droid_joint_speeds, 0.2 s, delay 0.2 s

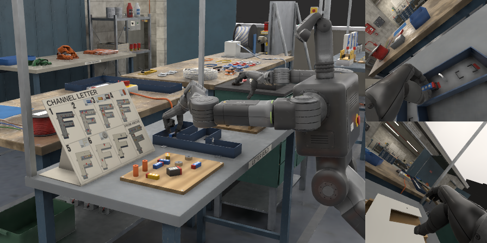R joints 68 88 -56 137 19 -70 80, 490 -395 159, 60 -22 -77, 72 -26 64, 86, tips 15 -4 124, 21 98 125, 4 97 125, -12 98 122, -28 98 106. L joints 92 9 -84 68 50 -76 68, 650 -11 15, 1 -2 -100, -100 -8 0, 2, tips 14 -35 124, 16 -60 125, 6 -45 63, -10 -43 56, -22 -42 51. Torso joints 211. Base. Camera -293 1635 566, 46 -85 -25, -88 -48 1

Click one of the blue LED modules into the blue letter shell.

[0.00, 0.00, 0.00, 0.00, 0.00, 0.00, 0.00, 0.10, 0.000, 0.000, 0.000, 0.000, 0.000, 0.000, 0.000, 0.000, 0.000, 0.000, 0.000, 0.000, 0.000, 0.000, 0.000, -0.01, -0.01, -0.01, -0.01, -0.02, -0.02, 0.04, 1.00, -0.002, 0.005, 0.000, 0.000, -0.006, 0.005, 0.000, 0.000, 0.000, 0.000, 0.000, 0.000, 0.000, 0.000, 0.000, 0.000, 0.000, 0.000, 0.00]
